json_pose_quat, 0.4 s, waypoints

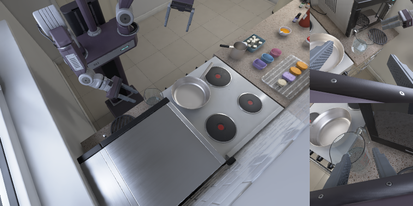R 482 -55 218, 52 57 -64, 66 -74 -13, 45. L 365 335 396, 47 -70 -54, -78 -62 12, 110. Camera 951 -211 998, -41 25 -88, 60 80 -6
{"right": {"position": [0.482, -0.055, 0.218], "rotation": [0.203, -0.855, -0.298, -0.372], "gripper": 0.045}, "left": {"position": [0.365, 0.335, 0.396], "rotation": [0.257, 0.802, -0.355, 0.406], "gripper": 0.110}}

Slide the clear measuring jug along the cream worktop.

{"right": {"position": [0.552, 0.020, 0.116], "rotation": [0.158, -0.869, -0.301, -0.358]}, "left": {"position": [0.365, 0.336, 0.396], "rotation": [0.258, 0.801, -0.356, 0.406]}}
